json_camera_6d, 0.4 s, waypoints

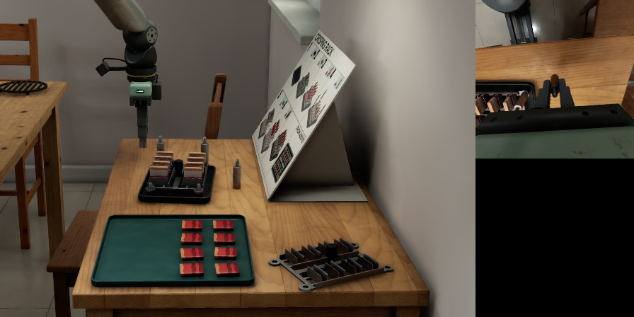R -218 -63 1727, -1 95 31, -6 -31 95, 15. Base. Camera 564, 2 -95 -31
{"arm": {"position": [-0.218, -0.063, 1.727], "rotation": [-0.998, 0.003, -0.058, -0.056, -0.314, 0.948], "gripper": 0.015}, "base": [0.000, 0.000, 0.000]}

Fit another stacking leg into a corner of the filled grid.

{"arm": {"position": [-0.219, -0.062, 1.628], "rotation": [-0.998, 0.001, -0.060, -0.057, -0.312, 0.948], "gripper": 0.000}, "base": [0.000, 0.000, 0.000]}
